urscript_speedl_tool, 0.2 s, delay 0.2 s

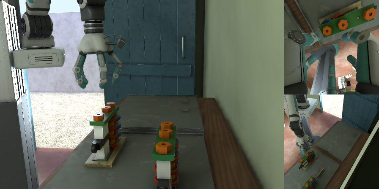R -145 137 827, 1 100 0, -99 1 -11, 86, tips 0 -52 146, 48 -16 146, 29 41 147, -30 41 146, -48 -15 146. Base. Camera 358, -1 22 98, 100 3 0

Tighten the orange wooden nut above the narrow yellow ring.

speedl(in_tool([-0.041, 0.160, -0.047, 0.00, 0.00, 0.00]), a=5)
rq_move(110)
set_thumb([0.000, 0.000, 0.000])
set_index([0.000, 0.000, 0.000])
set_middle([0.000, 0.000, 0.000])
set_ring([0.000, 0.000, 0.000])
set_little([0.000, 0.000, 0.000])
set_base([0.000, 0.000, 0.00])
